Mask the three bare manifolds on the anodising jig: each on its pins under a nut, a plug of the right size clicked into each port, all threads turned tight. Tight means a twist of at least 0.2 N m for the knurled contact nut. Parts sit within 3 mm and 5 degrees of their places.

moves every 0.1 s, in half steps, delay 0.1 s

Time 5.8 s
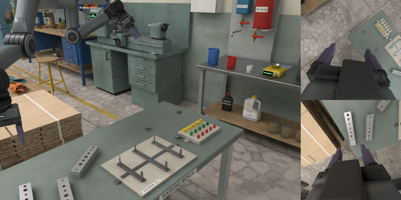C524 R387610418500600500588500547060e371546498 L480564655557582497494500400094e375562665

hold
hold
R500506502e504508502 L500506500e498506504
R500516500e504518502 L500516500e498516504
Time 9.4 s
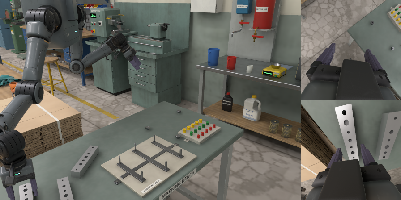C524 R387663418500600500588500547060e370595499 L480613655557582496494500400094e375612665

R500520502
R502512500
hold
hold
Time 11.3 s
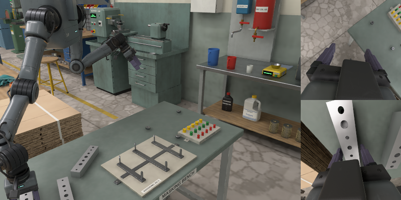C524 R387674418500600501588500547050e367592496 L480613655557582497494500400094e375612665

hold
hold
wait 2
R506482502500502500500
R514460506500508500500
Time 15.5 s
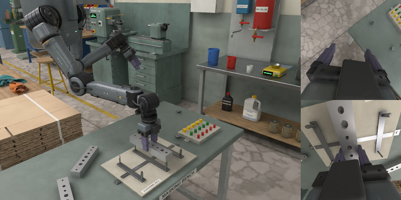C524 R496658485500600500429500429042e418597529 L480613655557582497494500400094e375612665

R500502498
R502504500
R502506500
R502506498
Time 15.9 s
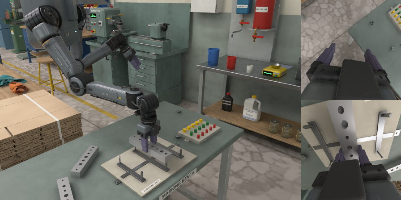C524 R495659484500600500429500429042e418597529 L480613655557582497494500400094e375612665

R502506498
R502506498
R500506500
R500502500
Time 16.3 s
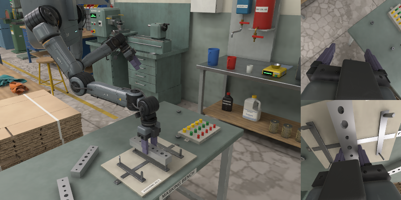C524 R496662484500600500429500430042e418596529 L480613655557582497494500400094e375612666

hold
R502496498
hold
hold
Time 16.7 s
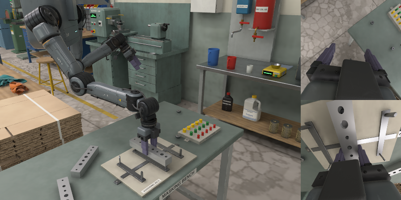C524 R495663484500600500429500429042e418597529 L480613655557582497494500400094e375612666

R500506498
R500518498
R500524498
R502524498
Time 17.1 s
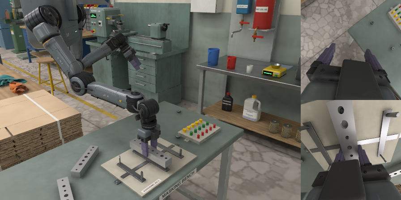C524 R495665484500600500429500430042e419596529 L480613655557582497494500400094e375612666

R502520498
R502512498
R502504498
R500502498
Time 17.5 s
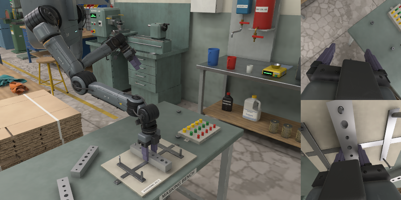C524 R496670484500600500429500430042e420595529 L480613655557582497494500400094e375612666

hold
hold
R500504498500500500512
R500500498
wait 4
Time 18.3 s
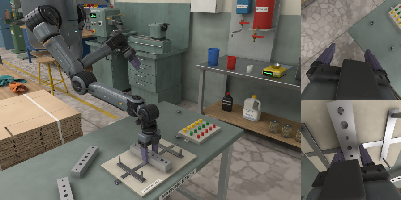C524 R496670484500600499429500430054e420595529 L480613655557582496494500400094e375612666

hold
hold
hold
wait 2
R498500502
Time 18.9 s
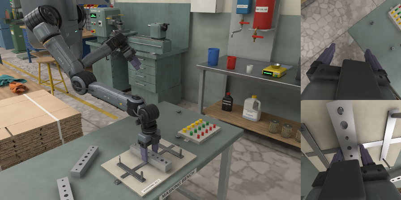C524 R496670484500600500429500430054e420595529 L480613655557582496494500400094e375612666

hold
hold
hold
R500486500
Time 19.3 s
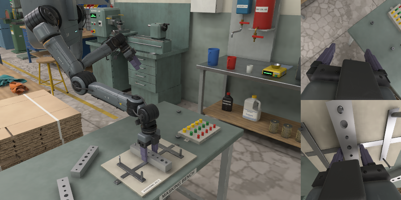C524 R495670484500600500429500429054e420596529 L480613655557582497494500400094e375612666

R500472500
R492468494500502500500
R480472486500504500506
R452484469500506500500
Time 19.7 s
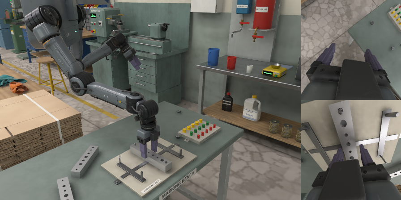C524 R494665483500600499428500430054e418597529 L480613655557582496494500400094e375612666

R427496451500510500500
R407502437500512500500
R399502431500514500500
R397500429500514500500
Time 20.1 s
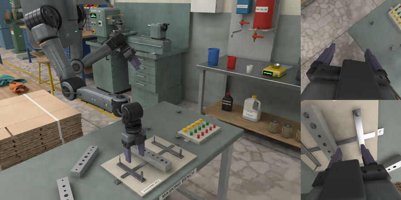C524 R477663472501600499423500436060e408602528 L480613655557582496494500400094e375612665

R395500429502514500500
R397500429500516502500
R397500429500516502500
R395500431500514500500
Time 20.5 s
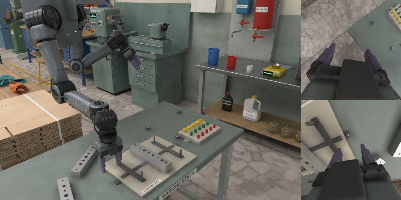C524 R454663456500600500416500446060e397605526 L480613655557582496494500400094e375612665

R395502431500514500500
R397502431500512502500 L500500500
R403500431500510502500
R417500441500508500500
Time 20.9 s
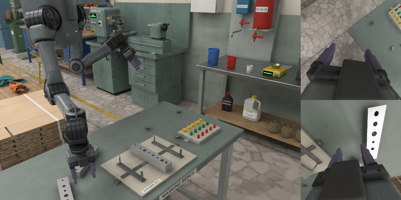C524 R430664440500600500411500454060e390606522 L480613655557582496494500400094e375612665

R432506455
R458510474
R480512488
R494510496
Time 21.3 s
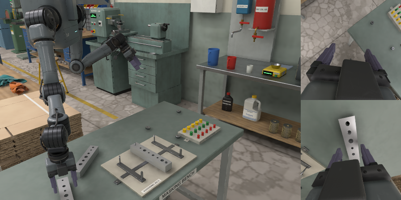C524 R417665432501600501410501457060e388604517 L480613655557582496494500400094e375612666

R500508500
hold
hold
hold
R500512500500502500500
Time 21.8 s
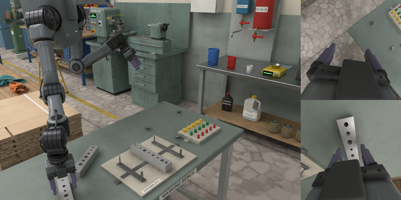C524 R417666432500600500410500456060e388604517 L480613655557582496494500400094e375612666

R500526498
R500532498
R500530500498500500500
R500522500
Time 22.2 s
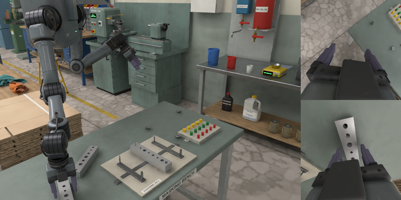C524 R417671431500600500410500457060e388604516 L480613655557582497494500400094e375612666

R500512502
hold
hold
R500500500500500500469
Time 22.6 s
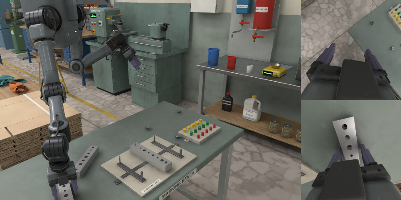C524 R417674431500600500410500457060e389604516 L480613655557582496494500400094e375612666

hold
hold
hold
hold
hold
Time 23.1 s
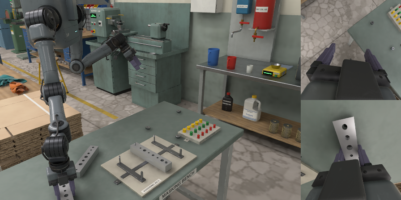C524 R417674431500600500410500457042e389604516 L480613655557582497494500400094e375612666

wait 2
R504482502
R512462506500498502500
R536436516500492500500
R562420531500488500500
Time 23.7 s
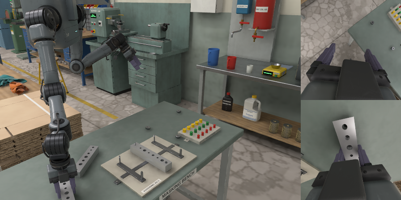C524 R418671433500600500410500457042e388604517 L480613655557582497494500400094e375612666

R586430545500484500500
R601450555500480500500
R609472561500478500500
R609488561502478500500
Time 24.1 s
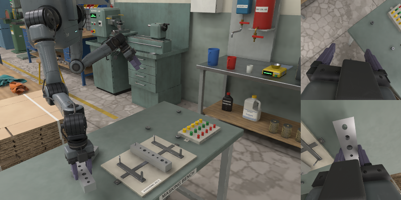C524 R436657442500600499416499446042e390605520 L480613655557582497494500400094e375612666

R609496559502478500500
R607496557500480498500
R601496555500486498500
R587496549500490500500
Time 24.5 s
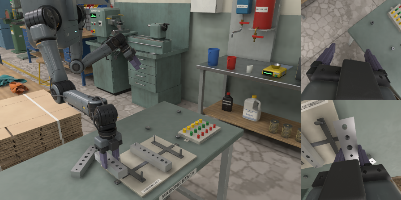C524 R460656456500600500426500433042e399603522 L480613655557582497494500400094e375612666

R564498535
R540500518
R518504508
R504504502
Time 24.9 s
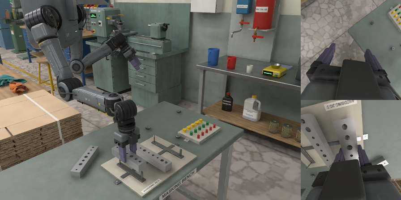C524 R475656464499600500429499430042e406601522 L480613655557582497494500400094e375612666

R500504500
hold
hold
hold
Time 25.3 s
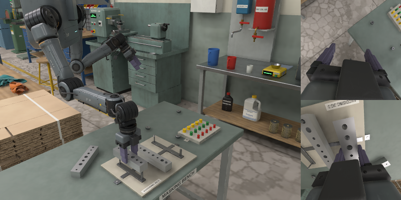C524 R475658464499600500429500430042e407601523 L480613655557582497494500400094e375612666

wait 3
R502496498
hold
hold
R500496498
hold
hold
R502500498
R502504498500500498500
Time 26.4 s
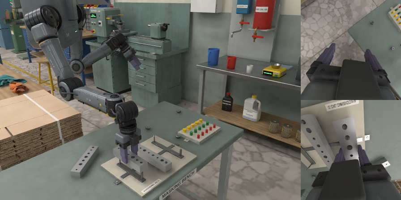C524 R475658464500600500429500430042e407601523 L480613655557582497494500400094e375612666

R500506498
R500508500
R500508500
R502506498
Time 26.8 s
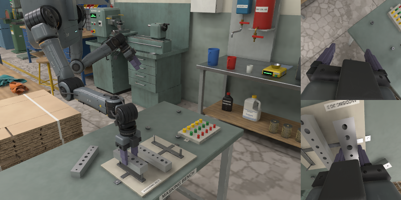C524 R475660464500600500429500430042e407601523 L480613655557582497494500400094e375612666

R500506498
R502506498
hold
hold
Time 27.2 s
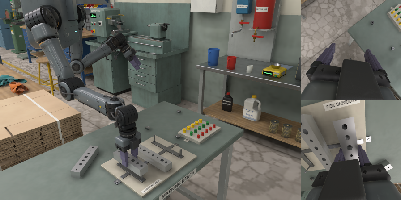C524 R475662464501600500429500430042e407601523 L480613655557582497494500400094e375612666

hold
hold
R500506498
R500518498
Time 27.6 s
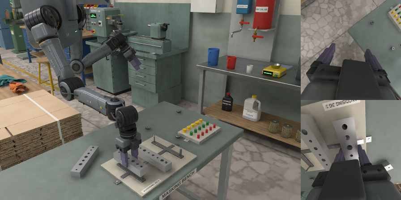C524 R475663464500600500429500430042e408600523 L480613655557582497494500400094e375612666

R502524498
R502524498
R500520498
R500514498
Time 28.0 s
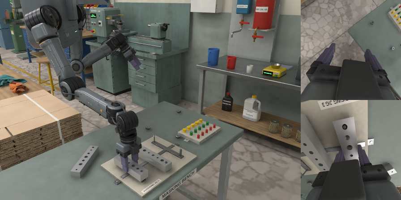C524 R475669464500600500429500430042e409600523 L480613655557582497494500400094e375612666

R502508498
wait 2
R500502498500500500512
R500500498
hold
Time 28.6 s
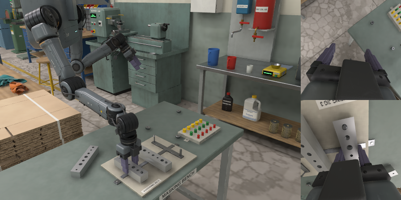C524 R475670464500600500429500430042e409600523 L480613655557582497494500400094e375612666

hold
hold
hold
hold
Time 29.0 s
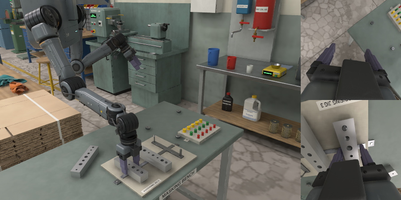C524 R475670464500600500429500430054e409600523 L480613655557582496494500400094e375612666

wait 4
R500500502
hold
hold
hold
R500488500
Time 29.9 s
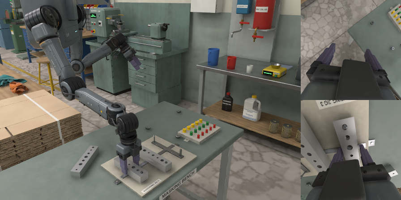C524 R475670464500600500429500430054e409600523 L480613655557582497494500400094e375612666

R500472500
R498458500
R500450500
R500460500
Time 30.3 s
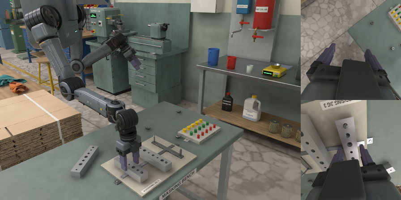C524 R475665464500600500429500430054e408601524 L480613655557582497494500400094e375612666

R500478500
R500492500
hold
hold
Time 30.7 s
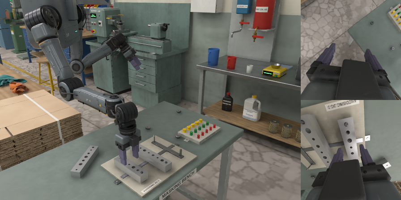C524 R475659464500600500429500430054e407601523 L480613655557582496494500400094e375612666

B501501501
B505504509
B512510525
B519517542
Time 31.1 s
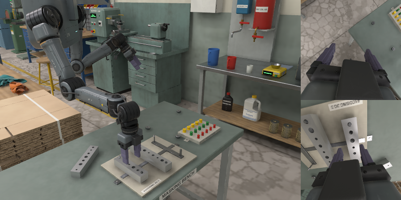C524 R479659467500600500430500428054e409601524 L480613658557582498496500400094e376612666

B524524554
B528528561
B530527563
B528524559
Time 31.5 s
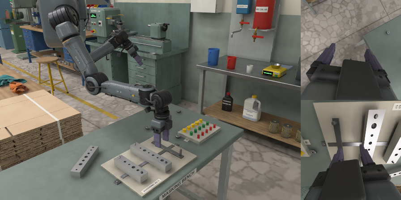C524 R514659499500600500444500417054e432601541 L482613688557582507513500401094e377612676

B524521550
B517515536
B509508520
hold
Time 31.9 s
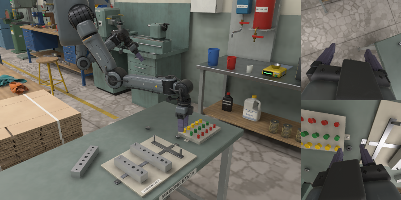C524 R539659530500600500456500410054e454601561 L481613711555582515526500404094e378612686

hold
hold
hold
hold
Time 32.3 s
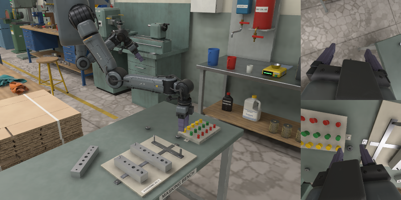C524 R539659529500600500456500410054e455601562 L480613711555582515527500404094e378612687

hold
hold
R490500496500496500500
R476500492500488500506
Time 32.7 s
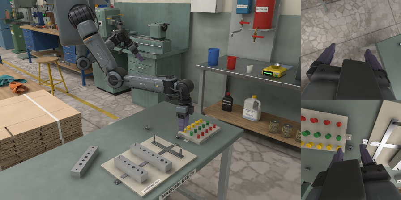C524 R539659529500600500456500410054e455601562 L481613711555582515527500404094e378612687

R446502479500474500500
R416500467500460500500
R394502459500448500500
R384502455500442500500
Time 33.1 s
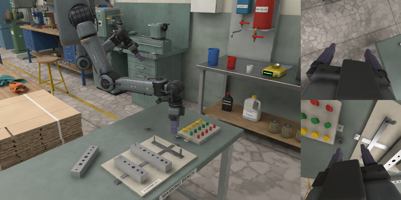C524 R524659523501600500479500402060e445605563 L481613711555582515527500404094e378612687

R383500453500442502500
R383500453500442502500
R382502455500442500500
R382502455500442500500
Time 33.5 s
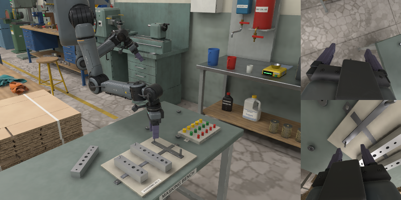C524 R498659513500600500524500403060e429611568 L481613711555582515527500404094e378612686

R382500455500440502500
R385500453498440502500
R385500453498442500500
R384500455500442500500
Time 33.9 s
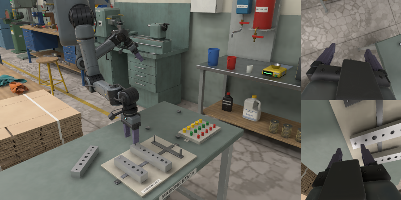C524 R471659503500600500565500424060e422612576 L481613711555582515527500404094e378612687

R384500455500442502500
R385500453500442502500
R383500451500446500500
R388502455500454500500
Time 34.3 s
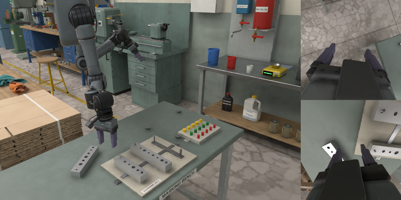C524 R445659493500600500591500460060e425612578 L480613711555582515527500404094e378612687

R404508463500470502500
R424514471500484502500
R452524479
R478532490
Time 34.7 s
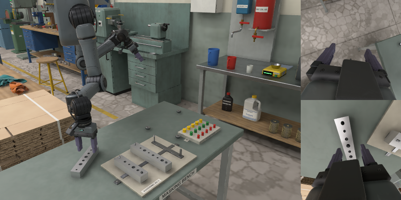C524 R425661485500600501598500479060e426611572 L480613711555582515527500404094e378612686

R492526498
R500516500
hold
hold
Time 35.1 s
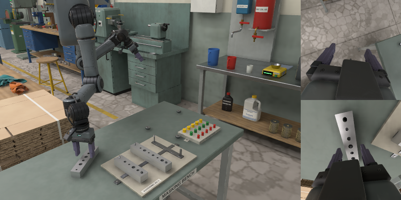C524 R424666484500600500598500479060e421612570 L480613711555582515527500404094e378612687

hold
R500514500
R500528498
R498532498
R500530500
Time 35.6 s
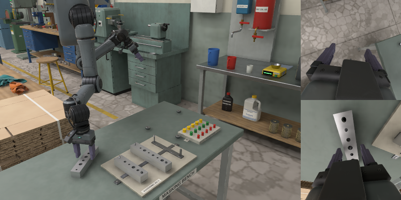C524 R424669484500600500598500479060e419612570 L481613711555582515527500404094e378612687

R500522500
R500510500
R500504500
hold
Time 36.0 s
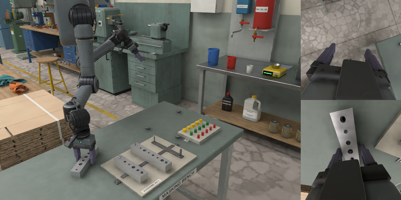C524 R424674484500600500598500479060e415612570 L480613711555582515527500404094e378612687

R500500500
R500498500498500500469
hold
R500502500
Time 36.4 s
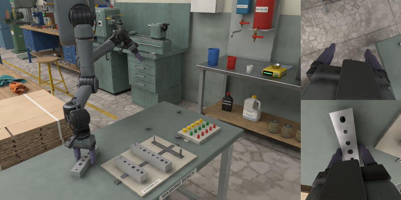C524 R424674484500600500598500479060e415612570 L480613711555582515527500404094e378612687

hold
hold
hold
hold
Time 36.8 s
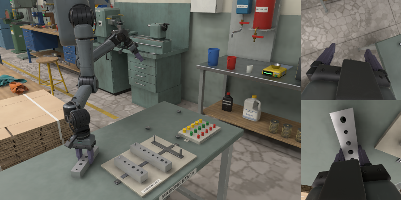C524 R424674484500600500598500478042e415612570 L480613711555582515527500404094e378612687

hold
R504480500500502498500
R514460502500508498500
R542436504500528500500
R570420511500548502500
